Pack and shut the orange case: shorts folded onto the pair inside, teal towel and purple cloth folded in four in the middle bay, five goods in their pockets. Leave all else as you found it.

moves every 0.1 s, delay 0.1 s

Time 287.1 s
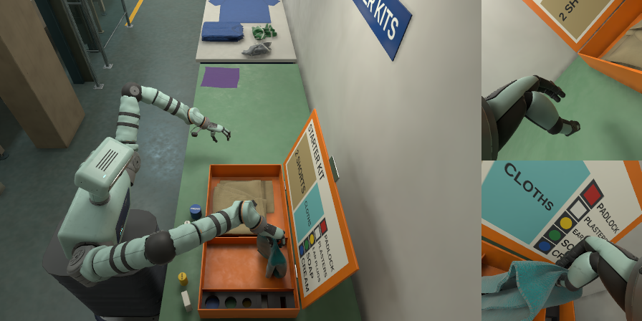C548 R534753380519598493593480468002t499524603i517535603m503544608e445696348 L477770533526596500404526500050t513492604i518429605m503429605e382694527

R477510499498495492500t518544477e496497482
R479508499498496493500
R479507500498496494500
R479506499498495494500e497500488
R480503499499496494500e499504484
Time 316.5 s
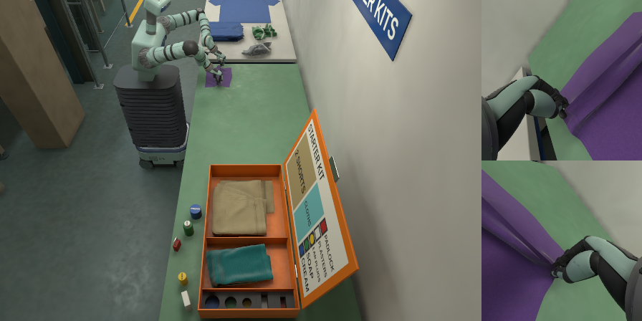C548 R462799709500600500600500494000t513532605i518542605m503540604e430708653 L466799764500600499400500507000t512449597i517464602m504469598e422737836

R500495499 Lm500502499
Li498519488
R499499499
R499498500
hold
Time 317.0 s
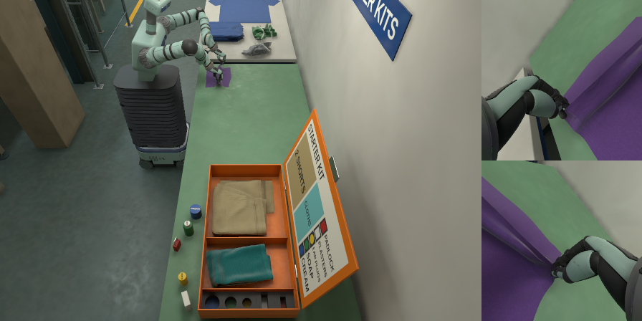C548 R463797709499600500600501494000t513532605i518542605m503540604e429706653 L466797764500600500400500507000t512449597i517464603m504469599e422735836

hold
R499504499 L499503500
R499508499 L499508499
R499508500 L500510499
R498508500 L500509500
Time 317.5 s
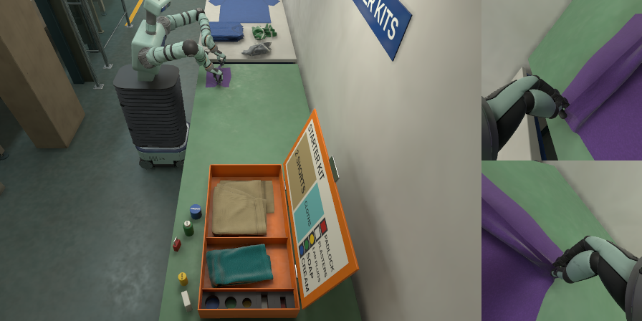C548 R463799709499600500600501494000t513532605i518542605m503540604e430707653 L466800764500600500400500507000t512449597i517464603m504469599e422737836

R498508500500500499500 L499509500
R498507500 L499509500
R499504499 L499505500501499499500
R499501499 Li498519487
L499498499500500500500
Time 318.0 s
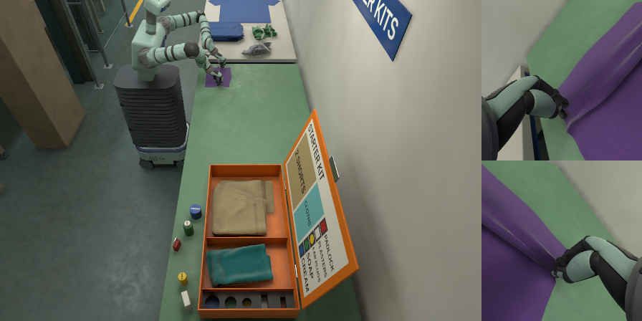C548 R463803709500600500600500494000t513532605i518542605m503540604e431711654 L466804764500600500400500506000t512449597i517464603m504469599e423740835

hold
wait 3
L499499500t505485489i498514491m500498501
Lt502508503i500494501m499481507
Lt501536508i501471504m499463507
L500499500t500543508i501467503m499460507
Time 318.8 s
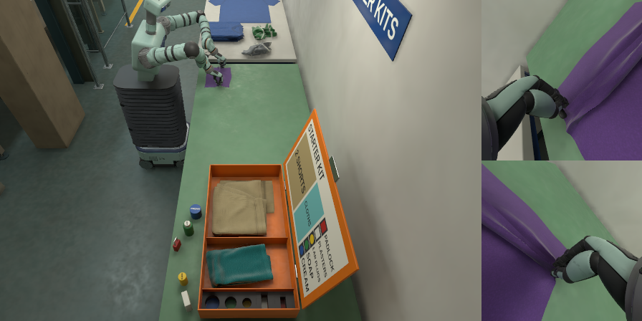C548 R463803709500600500600500494000t513532605i518542605m503540604e431711654 L466804764500600500400500506000t512449597i518462603m504468599e423740835

L499500500i501463503
Lt500541508i501470502m500469508
L499499499t500524501i499485499m500484501
Lt500513499
Lt500507499i499498500m500495500
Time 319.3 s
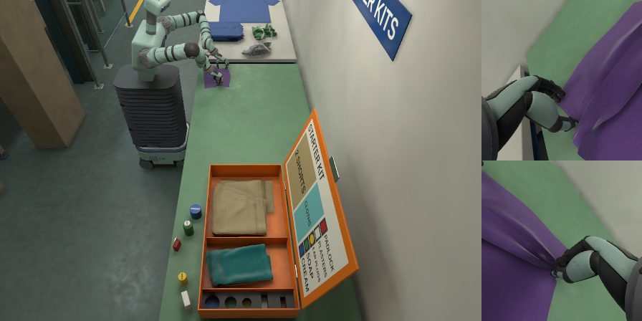C548 R463803709500600500600500494000t513532605i518542605m503540604e431711654 L466805764500600500400500506050t513490605i519426605m504429605e423740835

L499499500m500497500
Lt500501500
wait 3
L499500500
hold
L499499499
hold
Lm500499501
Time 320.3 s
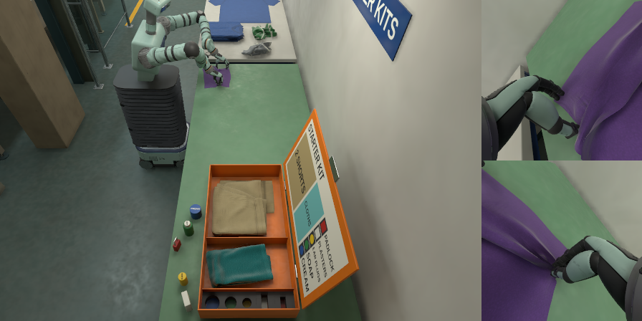C548 R463803709500600500600500494000t513532605i518542605m503540604e431711654 L466805764500600500400500506060t512497604i518424605m503425605e423741835

L499499500
hold
hold
Lm500498500
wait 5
Lm500499500
L499499500
hold
hold
L499498500500500501500
L500498500500500503500m500500501
L501498499500500505500
L500498499500500505500
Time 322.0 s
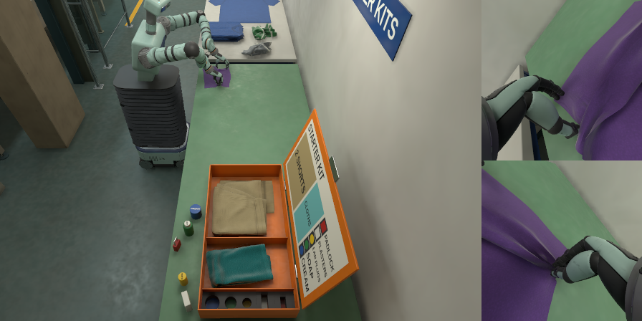C548 R463803709500600500600500494000t513532605i518542605m503540604e431711654 L466804764498600500400498506061t512497604i518424605m504424605e423740835

L500499499500500506500
L501499500501500507500
L501499500501500507500
L501500499500500507500m499500500
L502500499500500507500
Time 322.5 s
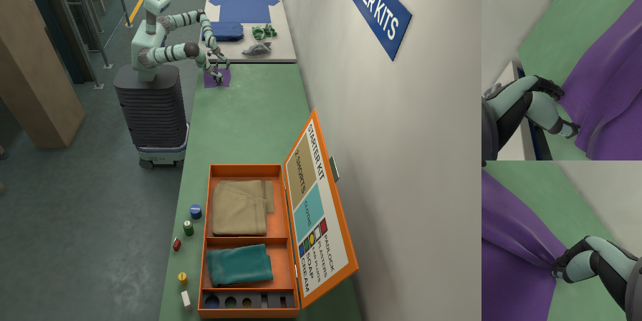C548 R463803709500600500600500494000t513532605i518542605m503540604e431711654 L467803764487599501401487506061t512497604i518424605m504424606e424738833

R499499500 L502501500501500507500m500499500
L502501500500500506500
L503502500
L506502500m500497500
L508502500
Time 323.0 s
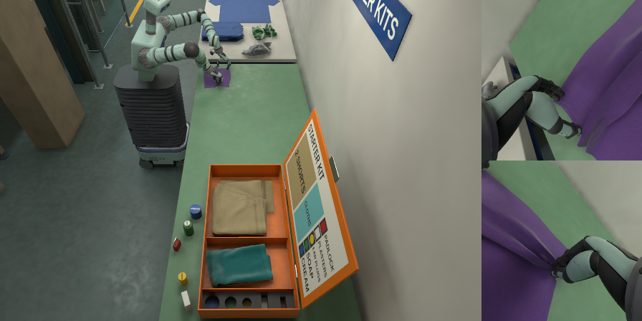C548 R462803709500600500600500494000t513532605i518542605m503540604e431711654 L468803764478598501403478506058t512497604i518426605m503426605e425737831

L509502499m500496500
L510502499i500496500
L512502500m500496501
L513503500
L513503499i500495500
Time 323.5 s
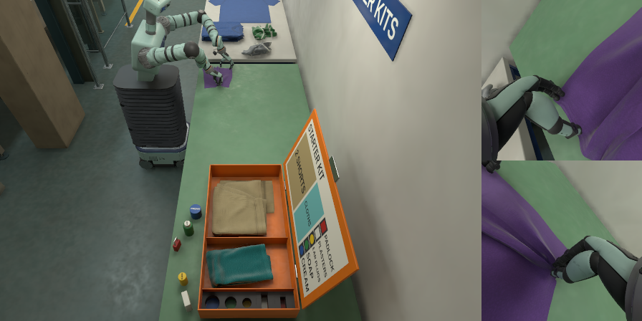C548 R462803709500600500600500494000t513532605i518542605m503540604e431711654 L474803764478598501403478506059t512497604i518426605m503425605e427738829

L513503499
L514503499
L514503499m501496501
L513504500
L512503500i499496500
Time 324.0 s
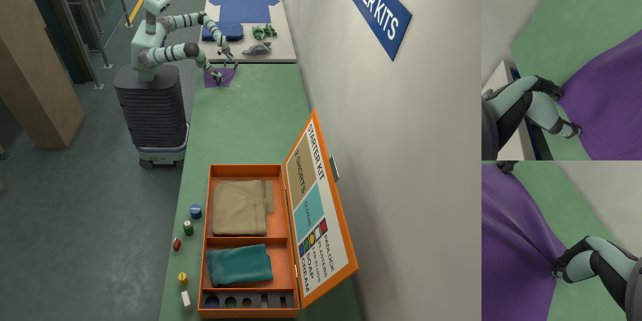C548 R462803709500600500600500494000t513532605i518542605m503540604e431711654 L481803763478598501403478506060t512497604i518425606m503425605e429739826

L508503500m500495501
Li499496499
hold
Li500496499m499495500
hold
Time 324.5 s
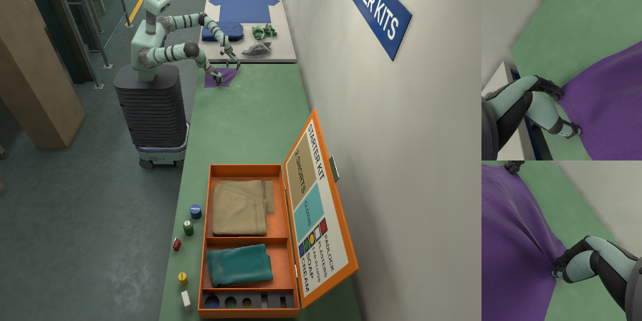C548 R462803709500600500600500494000t513532605i518542605m503540604e431711654 L486803763479598501403479506061t512497604i517423605m504425605e430740824

Li500498500
L499497501501500501500t500496500i500505500m499502500
L499483502501500499500t501490500i500507500m500503500
L495472502500500496500t500499500i500502500m500502500
L484469503500500492500t500497500i500503500m500501500
L474472504500500489500t500501500i500501500m500502500
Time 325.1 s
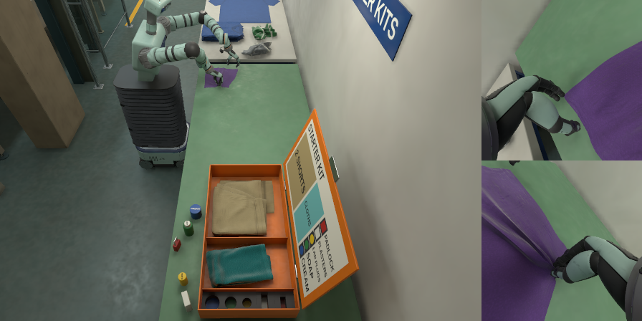C548 R463803709500600500600500494000t513532605i518542605m503540604e431711654 L486797764481598501402481506052t513492605i517428605m503426605e429736826

L466478504499500488500
L468485503499500490500
L483493501
hold
L499499499
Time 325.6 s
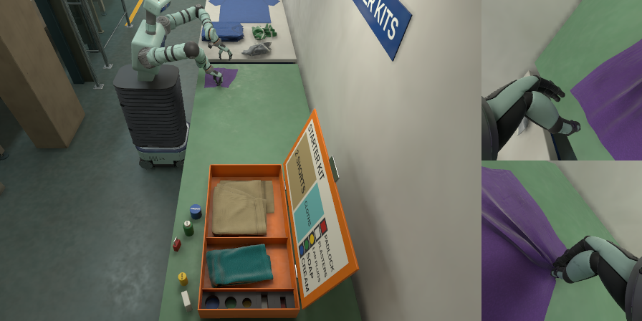C548 R462803709500600500600500494000t513532605i518542605m503540604e431711654 L473787765499600500400499506052t513492605i517428605m503428605e422730835

L499498499500501500500
L499498500
hold
hold
L489506496500499500500
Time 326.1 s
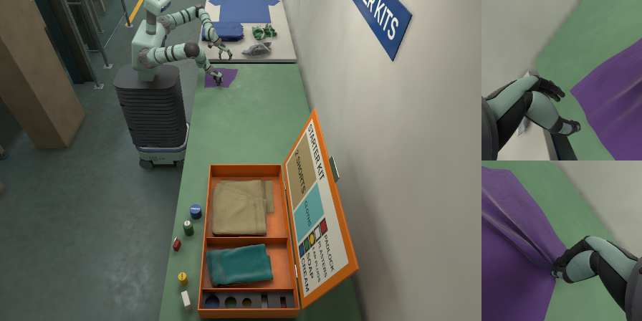C548 R463803709500600500600500494000t513532605i518542605m503540604e431711654 L473787765499600500400499507052t513492605i517428605m503428605e422730835

L480514492500498499500
L481518492
L486520495500499500500
L492523497
L495523497
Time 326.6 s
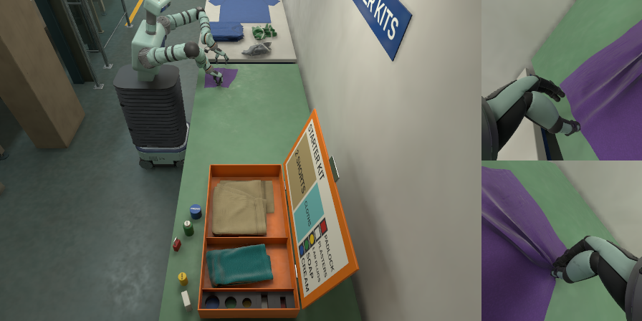C548 R463803709500600500600500494000t513532605i518542605m503540604e431711654 L466795763500600500400500504052t513492605i517428605m503428605e423735834

L497514498
hold
L499499500
hold
hold
hold
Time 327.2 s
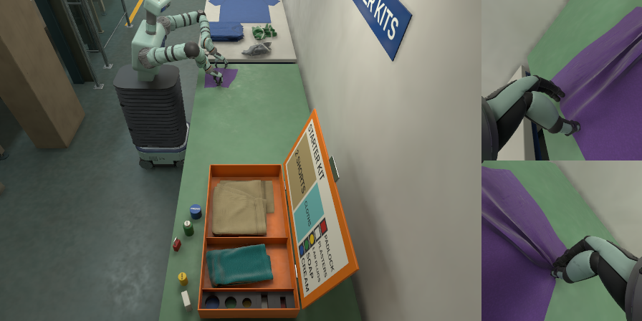C548 R463803709500600500600500494000t513532605i518542605m503540604e431711654 L465802762500600500400500504052t513492605i517428605m503428605e424739833

hold
hold
L499499500
Ri496472482
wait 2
L499500500
L499503500
L499505500
L500505499
L500504499
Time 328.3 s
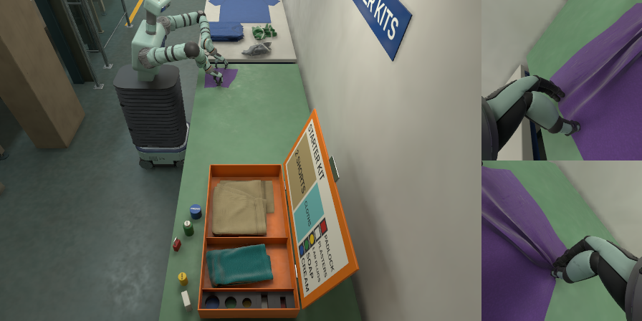C548 R463803709500600500600500494000t513532605i518542605m503540604e431711654 L465803762500600500400500504052t513492605i517428605m503428605e424740833

L499502500
L498502500
Lt500501500
hold
L499501500i501500500m500501501
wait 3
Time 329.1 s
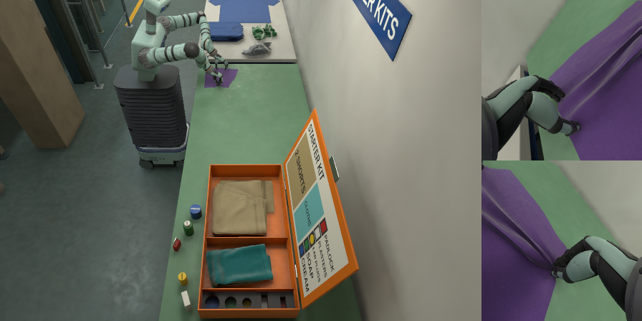C548 R462803709500600500600500494000t513532605i518542605m503540604e431711654 L465805762500600500400500504052t513493605i518429605m503429605e424741833

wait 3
Lt500495500i500506500m500505500
hold
hold
Lt500495500i500505500m500505500
Li500505500m500505500
L499500500t500496500
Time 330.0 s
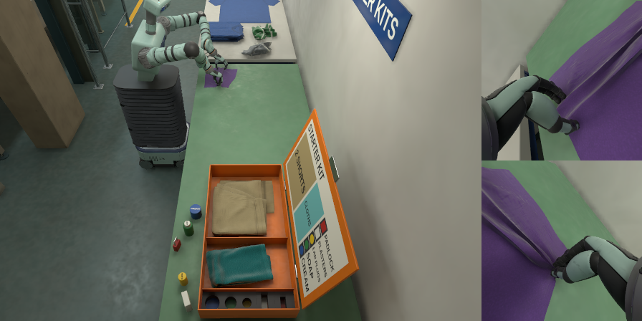C548 R462803709500600500600500494000t513532605i518542605m503540604e431711654 L465805762500600500400500504044t513490605i518434605m503433605e424741833

Lt500496500i500505500m500504500
L498501500t500495500i500504500m500504500
Li500504500m500504500
Lt500495500i500504500m500504500
Lt500495500i500504500m500504500
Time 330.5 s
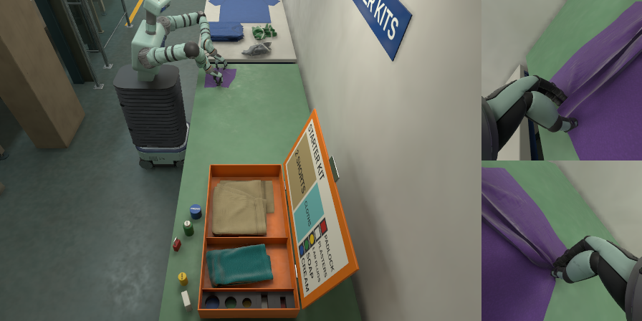C548 R462803709500600500600500494000t513532605i518542605m503540604e431711654 L465805762500600500400500504033t512486605i518440605m503440605e424741833

Lt500495500i500504500m500504500
Lt500495500i500504500m500504500
Lt501495500i500504500m500504500
Lt501494500i500504500m500504500
Lt501494500i500504500m500504500
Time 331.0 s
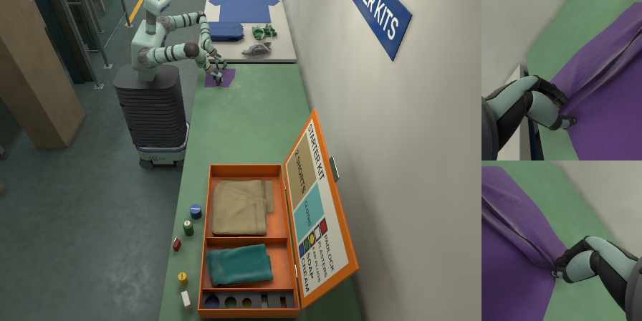C548 R462803709500600500600500494000t513532605i518542605m503540604e431711654 L465805762500600500400500504023t512481605i518446605m503446605e424741833

Lt500494500i500504500m500504500
Lt500494499i500504500m500504500
L500500501t500494499i500505500m500504500
Lt500494500i500505500m500504500
L499501500i500505500m500504500
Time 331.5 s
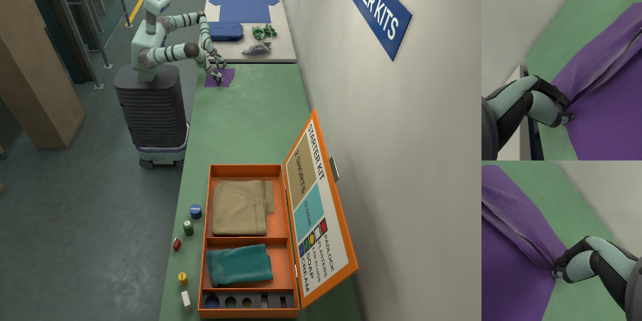C548 R462803709500600500600500494000t513532605i518542605m503540604e431711654 L465805762500600500400500504012t512475604i518451605m503451605e424741833

Lt500496500i500505500m500504500
Lt500494500i500505500m500505500
Lt500494500i499506499m500505500
Lt500498499i499503499m500506499
L498501500t500494499i499504499m500502499
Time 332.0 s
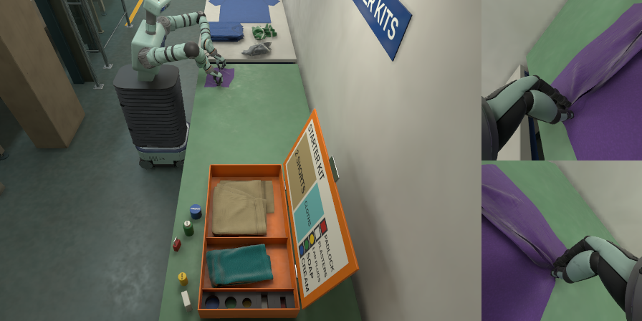C548 R462803709500600500600500494000t513532605i518542605m503540604e431711654 L465804762500600500400500504003t512472606i518456606m503455606e424741833

Lt501488496i499508497m501504498
Lt502481494i499512495m501505497
Lt502477492i499515494m501507496
hold
hold
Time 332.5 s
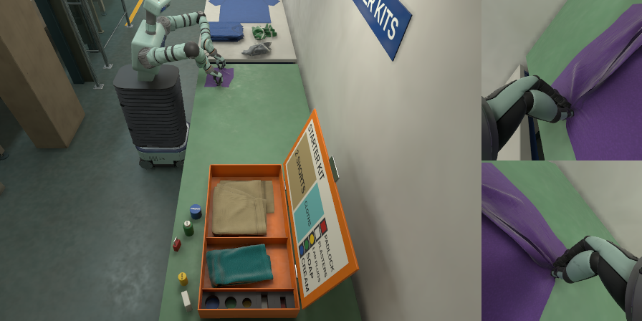C548 R462803709500600500600500494000t513532605i518542605m503540604e431711654 L465805762500600500400500504000t513470605i516458605m504458605e424741833

Lt502480492
hold
hold
hold
hold
hold
L499501501
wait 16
R499492500 L498494500
R500484500 L498486500
R500480500500499500500 L498479500500500499500
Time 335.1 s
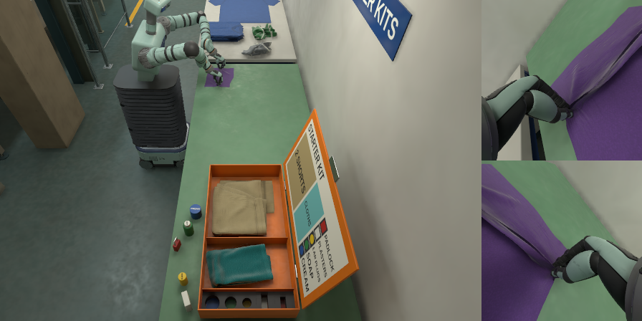C548 R463801709500600500600500494000t513532605i518542605m503540604e431710653 L465803762499600500400499504000t512470605i514458605m504459605e424741833

R499479500 L497477500
R500477500 L497475500
R500475500500499500500 L499474500
R501473500500499499500e490482497 L499471500500499498500
R501471500499499497500 L499469500500499497500
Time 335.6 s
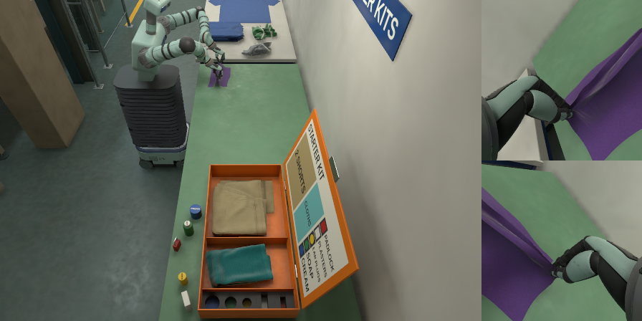C548 R463789709500600500600500496000t513532605i518542605m503540604e427702651 L464790762501600500400501504000t512470605i514458605m504459605e423733835

R501468500499498496500 L500468500500499497500
R503468499500498496500 L501468500500498496500
R504472499500499496500 L502470500500498496500
R505477499500499496500 L504475499500499496500
R508482499500499495500 L507482500500499495500
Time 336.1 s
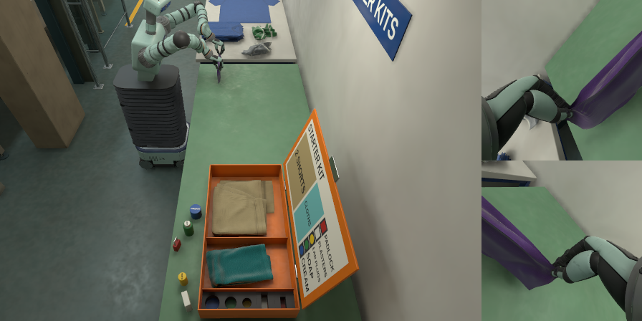C548 R465774709507600500600493498000t513532605i518542605m503540604e420693648 L465775762507600500400507501000t512470605i514458605m504459605e421724835

R512486500500499494500 L510487500500499494500
R516489500500499493500 L515489500500499493500
R520492500500499493500 L519491500500499494500
R523493500500499494500 L522493500500499494500
R523495499500500494500t507541473 L523495500500500494500
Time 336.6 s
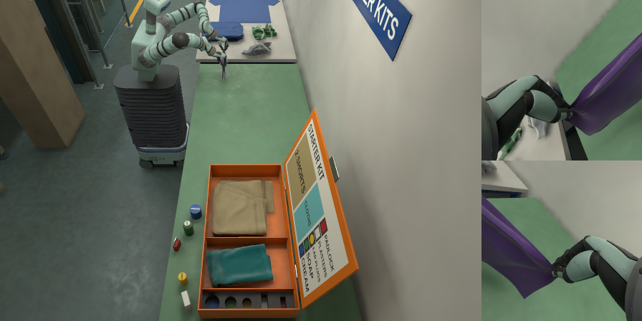C548 R475767709519598500598481500000t513533604i518542605m503540604e419693647 L474768762519598500402519499000t512470605i514458605m504459605e422723834

R523496499500500495500 L523496500500500494500
R520497500500499495500 L520497500500499495500
R511498500 L511498500
hold
R499498500 L499498500
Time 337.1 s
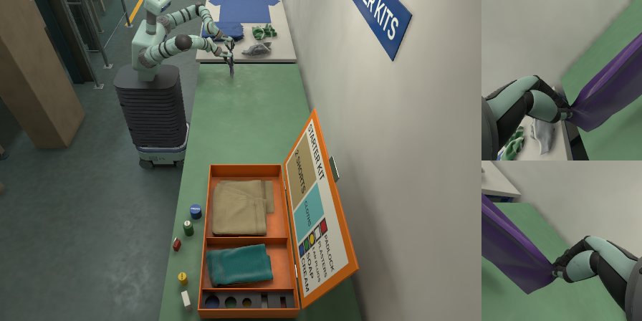C548 R485766709526597500597474501000t513533604i518542605m503540604e422696647 L485767763526597501403526499000t513470605i514458605m504459604e424725832

Rm502487492 L498498500500500499500
hold
L499499500
hold
B500498500
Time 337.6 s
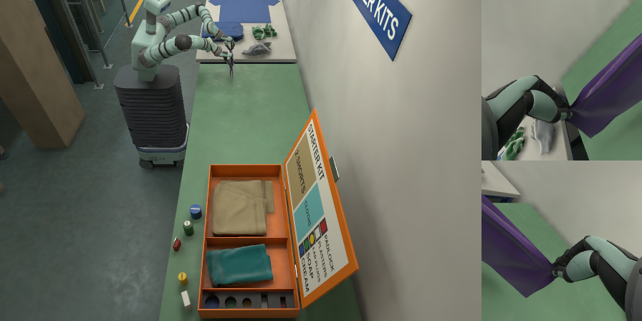C548 R485766709526597500597474501000t512534604i518542606m503540604e422696648 L485767763527596501404527499000t513470605i514458605m504459604e424725832

B501493500
B501485500
B502478501
B503471501
B503464501
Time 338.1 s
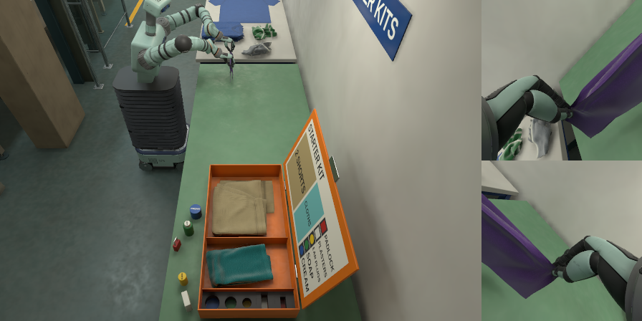C548 R486766702526597500597474501000t512534604i518542606m503540604e423696641 L485767756527596500404527498000t513470605i514458605m504459604e424725826

B504458501
B504452501
B505447501
B505443502
B505439502
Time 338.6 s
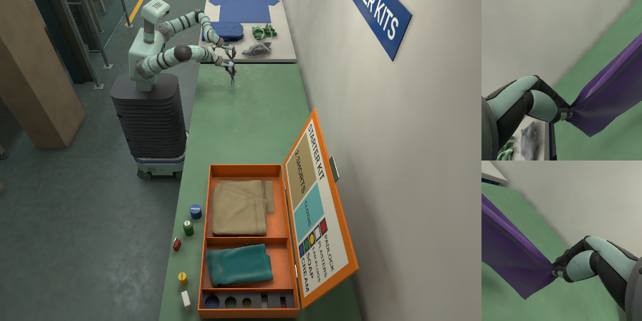C548 R488766679526597500597474502000t512534604i518542606m503540605e425696617 L487767733526596501404527498000t512470605i514458605m504459604e426726802

B506435501
B506433501
B506432502
B507430502
B507430502
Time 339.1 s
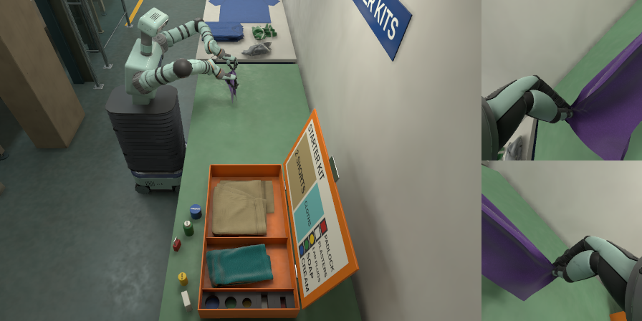C548 R492766640526597500597474502000t512534604i518542606m503540604e429696582 L491767694526596501404526497000t513470605i514458605m504459604e429726767

B506431502
B506432502
B506434501
B505438501
B505442501
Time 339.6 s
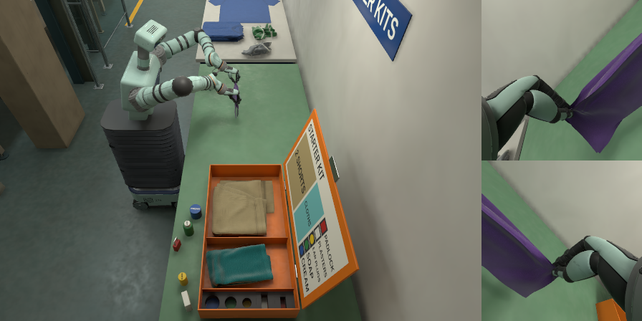C548 R497766603526597501597474503000t512534604i518542606m503540604e434696544 L495767657526596501404527497000t513470605i514458605m504459604e432725729

B505446502
B505450502
B504456501
B503462501
B503469501
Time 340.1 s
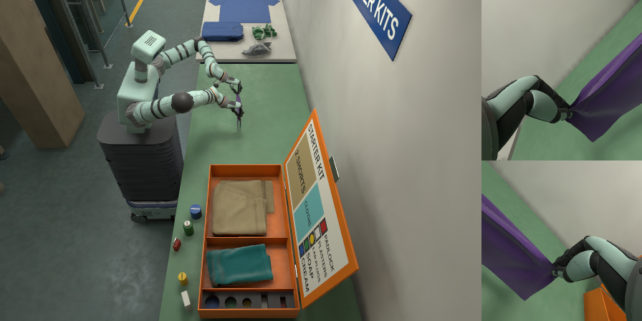C548 R500766578526597501597474503000t512534604i518542606m503540604e438696515 L498767631526596502404526496000t513470605i514458605m504459604e435725700

B502476501
B501483500
B501490500
hold
hold
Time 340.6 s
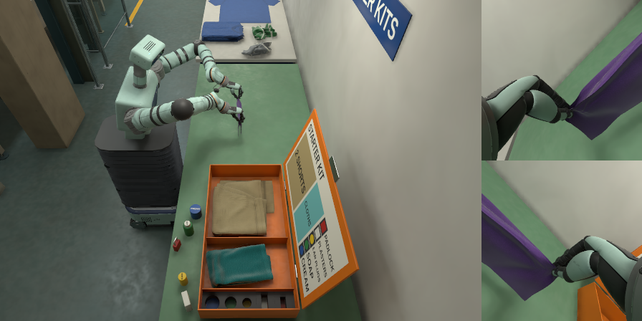C548 R501766566526597501597474504000t512534604i518542606m503540604e439696504 L499767620526596502404527496000t513470605i514458605m504459604e436725688

hold
hold
hold
hold
hold
